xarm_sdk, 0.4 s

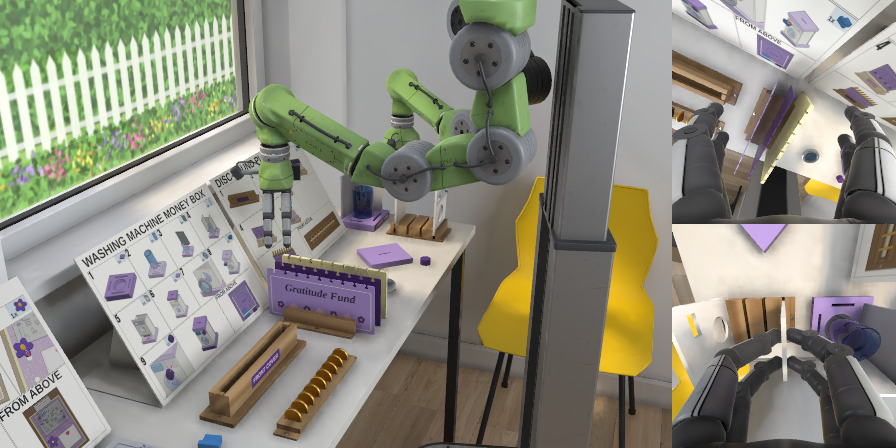R 258 -435 140, 0 0 -100, 97 -26 0, 2, tips 18 -9 147, 18 9 147, -18 10 147, -18 -9 148. L 483 61 201, 0 0 -100, 18 -98 0, 126, tips 18 74 147, 18 -74 147, -18 -74 147, -18 74 147. Base. Camera 157 1512 812, 13 -92 -38, -99 -14 -1
right.set_servo_cartesian([257.7, -434.8, 139.7, 179.8, 0.1, 74.8])
right.set_gripper_position(12)
right.move_thumb(18.1, -8.5, 147.0)
right.move_index(18.4, 9.3, 147.4)
right.move_middle(-18.4, 9.7, 147.3)
right.move_ring(-18.4, -8.7, 147.5)
left.set_servo_cartesian([483.4, 61.1, 201.3, 179.9, 0.1, 10.2])
left.set_gripper_position(850)
left.move_thumb(18.4, 74.0, 146.6)
left.move_index(18.4, -74.1, 146.5)
left.move_middle(-18.4, -74.1, 146.5)
left.move_ring(-18.4, 74.1, 146.5)
base.move(0.0, 0.0, 0.0)

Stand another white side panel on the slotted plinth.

right.set_servo_cartesian([257.3, -434.7, 158.5, 179.9, 0.0, 75.1])
right.set_gripper_position(2)
right.move_thumb(18.1, 23.4, 123.5)
right.move_index(18.4, -34.7, 111.1)
right.move_middle(-18.4, -36.8, 109.9)
right.move_ring(-18.4, 37.7, 109.1)
base.move(-0.1, 0.1, 0.0)
